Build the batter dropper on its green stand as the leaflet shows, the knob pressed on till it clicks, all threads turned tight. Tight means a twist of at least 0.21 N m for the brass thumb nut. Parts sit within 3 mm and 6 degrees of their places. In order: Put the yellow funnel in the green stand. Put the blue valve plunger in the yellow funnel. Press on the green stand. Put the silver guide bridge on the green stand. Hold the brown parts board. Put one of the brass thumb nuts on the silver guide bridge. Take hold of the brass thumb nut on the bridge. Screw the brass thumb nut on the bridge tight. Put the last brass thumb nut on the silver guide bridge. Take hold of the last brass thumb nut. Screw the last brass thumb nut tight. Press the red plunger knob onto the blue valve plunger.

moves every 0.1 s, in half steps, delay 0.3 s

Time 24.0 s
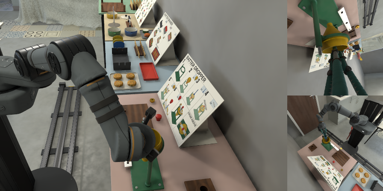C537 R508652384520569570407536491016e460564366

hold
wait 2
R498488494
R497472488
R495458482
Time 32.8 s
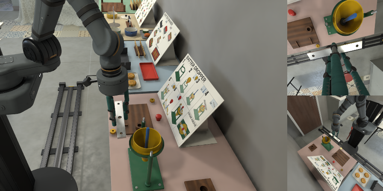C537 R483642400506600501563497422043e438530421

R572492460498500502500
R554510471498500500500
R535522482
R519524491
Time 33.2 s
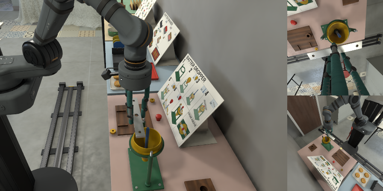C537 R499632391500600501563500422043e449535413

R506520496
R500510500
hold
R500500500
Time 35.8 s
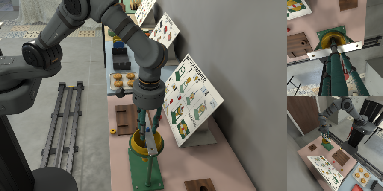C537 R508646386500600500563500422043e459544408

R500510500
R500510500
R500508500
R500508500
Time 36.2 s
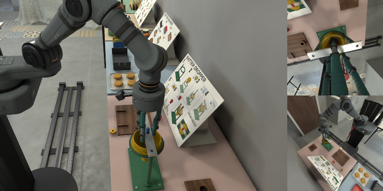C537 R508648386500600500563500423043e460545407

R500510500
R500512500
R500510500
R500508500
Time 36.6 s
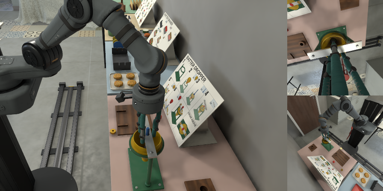C537 R508650386500600500563500423043e461546407

R500506500
hold
hold
hold
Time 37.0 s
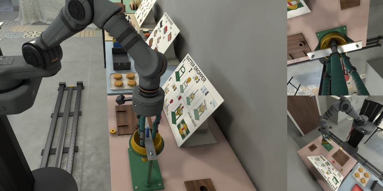C537 R508652386500600500563500423043e461546407

R500500500500500500500
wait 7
R500500500500500500510
hold
hold
hold
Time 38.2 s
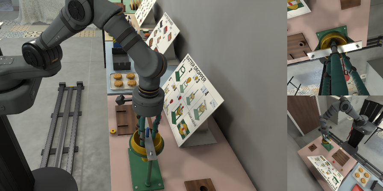C537 R507652386500600501563501422044e461547406

hold
hold
R500488500498500500492
R500474500
R500452500
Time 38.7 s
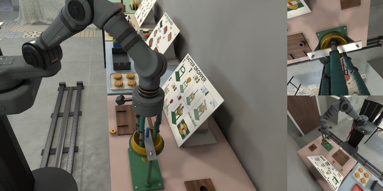C537 R507652386500600501563501422054e461547406

R498438500500498500500
R496434504500496500500
R491444510500492502500
R480464527502478502500
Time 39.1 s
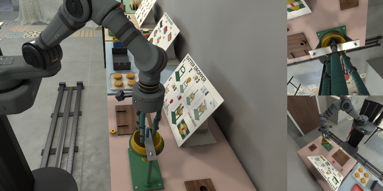C537 R508645386501600500563499423046e458542408

R467488544502466502500
R452512563500460502500
R444532575500458500500
R439546581500460500500
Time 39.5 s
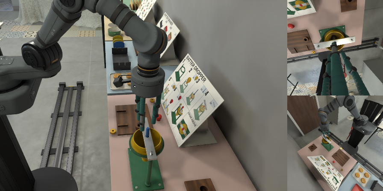C537 R505635388500600500569500428046e454538410

R437554581500464502500
R439560579500466502500
R442566577500466502500
R444570575500464502500
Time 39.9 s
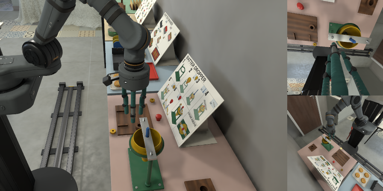C537 R493642406501600500589500455046e446533422

R446576571500460502500
R452582561502456500500
R459586554502456500500e538544528
R470586540500462500500e547556525
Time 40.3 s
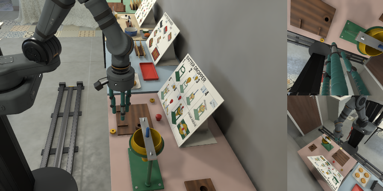C537 R482655420500600500597500477046e447534429

R478580529500472500500e549560515
R489568515500484500500
R498556504500492500500
R500540500
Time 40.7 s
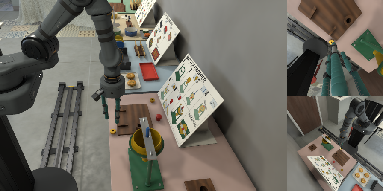C537 R472676433499600500599501511046e458546436

R500524500
R500510500
hold
R500500500
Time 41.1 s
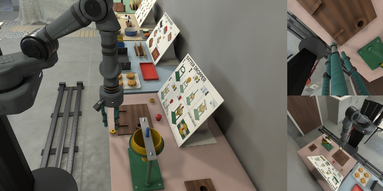C537 R471687434499600500599501516046e464554435

hold
hold
hold
hold
R500510500500500500489
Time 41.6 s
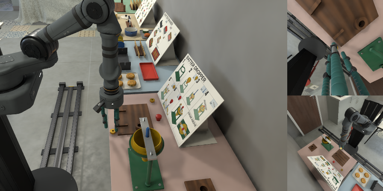C537 R471688434499600500599501516046e464555435

R500522500
R500530500e522528495
R498532500e524530495
R500528498
R500520500
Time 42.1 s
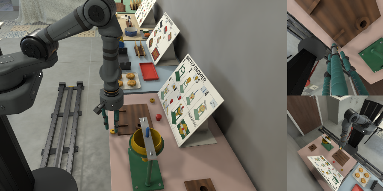C537 R471691434499600500599501516035e466557435

R502514500
R500512500
hold
R500510500
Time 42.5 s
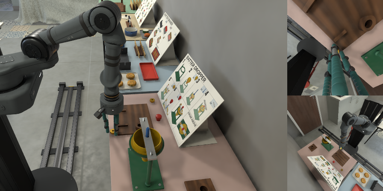C537 R471696434499600500599501516035e470563434

hold
hold
R500504500
R500500500
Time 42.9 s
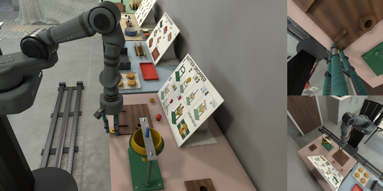C537 R471696434500600500599500516035e470563434

hold
hold
hold
R498500500500500500465
hold
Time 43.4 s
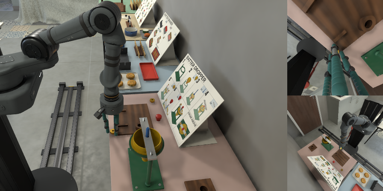C537 R471696434499600500599501516035e470563434

R500500500
hold
hold
hold
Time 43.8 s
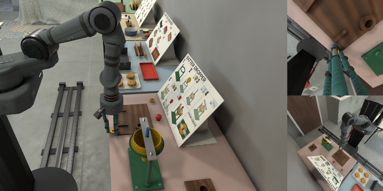C537 R471696434499600500599501516028e470563434

hold
hold
R500486500
R500468500
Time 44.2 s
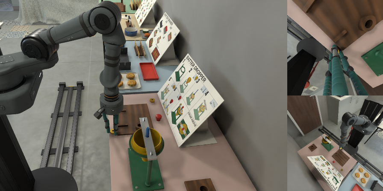C537 R471696434499600500599501516027e470563434

R502444498500498500500
R506426494500492500500
R515418487500484502500
R523418481500480502500e467428484
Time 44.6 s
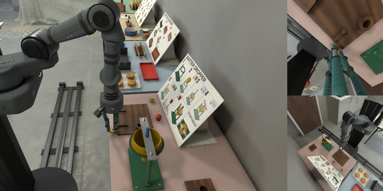C537 R471693434500600500599500516027e468559435

R534414474502476500500
R544408464502472500500
R555404457502472500500
R563408450500472502500
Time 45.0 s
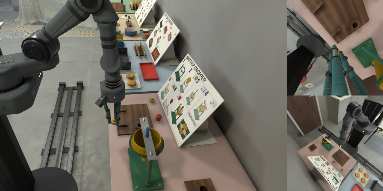C537 R475674431499600499596501528027e457541432

R571414446500474500500
R573418444500476500500
R569428448500478500500
R563440452500478500500
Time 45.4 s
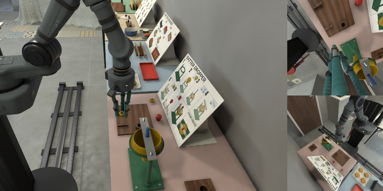C537 R485656423499600500590501544027e451534427

R552458459500478498500
R544480466500480498500
R529498478500486500500
R515514489500494500500
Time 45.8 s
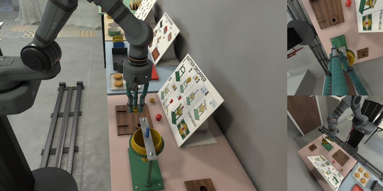C537 R499640412499600500581501559027e451533419

R506516496
R500508500
hold
R500500500
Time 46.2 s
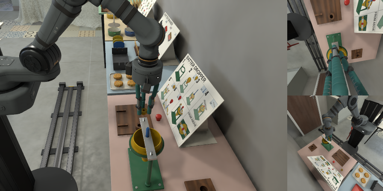C537 R506639407498600500575501567027e455536415

hold
hold
hold
hold
